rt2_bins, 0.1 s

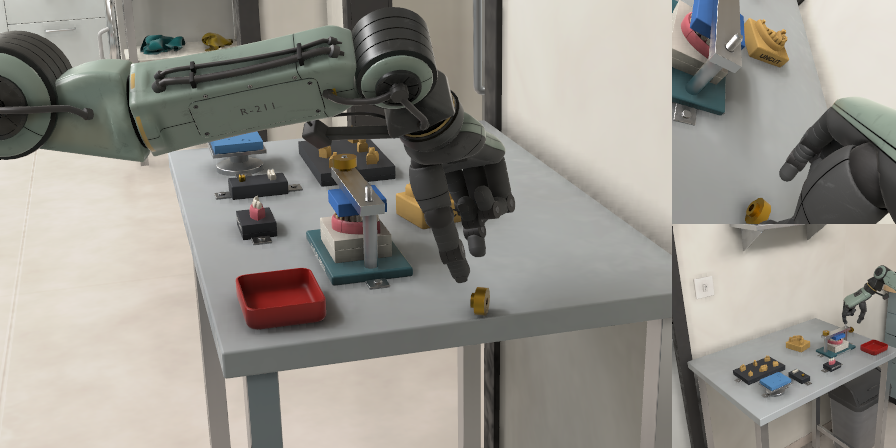R 792 -176 68, 17 -14 -98, 68 73 1, 27, tips 19 24 149, 20 88 150, 8 53 89, -13 48 79. Camera 297 -1141 495, 32 88 -34, 93 -36 -4

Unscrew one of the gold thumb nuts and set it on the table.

0 130 127 127 127 129 131 194 128 128 128 128 128 128 128 128 128 128 128 128
